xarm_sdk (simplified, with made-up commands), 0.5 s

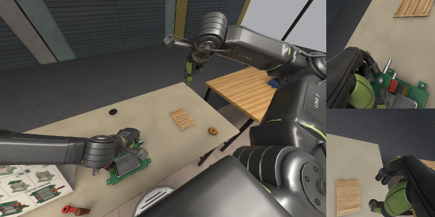R 414 -335 1156, 1 1 -100, 82 -57 1, 38, tips 15 21 124, 23 74 125, 6 73 125, -10 40 66, -21 39 59. L 333 -27 953, -1 0 -100, -79 61 1, 15, tips 15 -25 106, 18 -66 107, 6 -43 73, -10 -41 63, -21 -39 58. Base. Head -28 47. Camera 93 -39 1421, 60 -32 -73, -47 -88 0
right.set_servo_cartesian([414.2, -335.2, 1155.8, 179.7, -0.6, 55.1])
right.set_gripper_position(337)
right.move_thumb(15.3, 20.6, 124.4)
right.move_index(23.4, 73.8, 125.1)
right.move_middle(6.2, 73.5, 125.2)
right.move_ring(-9.6, 40.1, 66.2)
right.move_little(-21.0, 39.5, 59.3)
left.set_servo_cartesian([333.4, -27.5, 953.2, 179.6, -0.5, -127.9])
left.set_gripper_position(130)
left.move_thumb(15.3, -24.9, 106.5)
left.move_index(17.7, -65.7, 107.2)
left.move_middle(6.2, -43.4, 73.0)
left.move_ring(-9.9, -40.8, 63.4)
left.move_little(-21.2, -38.8, 57.8)
base.move(0.0, 0.0, 0.0)
head.move(-28.0, 47.0)

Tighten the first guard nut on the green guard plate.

right.set_servo_cartesian([414.2, -335.2, 1155.7, 179.7, -0.7, 55.1])
right.set_gripper_position(335)
right.move_thumb(15.1, 20.7, 124.4)
right.move_index(23.3, 73.7, 125.0)
right.move_middle(6.2, 74.0, 125.2)
right.move_ring(-9.6, 40.2, 65.8)
right.move_little(-20.8, 39.5, 59.4)
left.set_servo_cartesian([333.3, -27.4, 953.0, 179.8, -0.5, -125.4])
left.set_gripper_position(114)
left.move_thumb(17.3, -27.3, 106.4)
left.move_index(17.6, -67.0, 108.0)
left.move_middle(6.4, -43.4, 74.0)
left.move_ring(-9.9, -40.6, 65.9)
left.move_little(-21.3, -39.1, 59.2)
base.move(0.0, 0.2, 0.0)
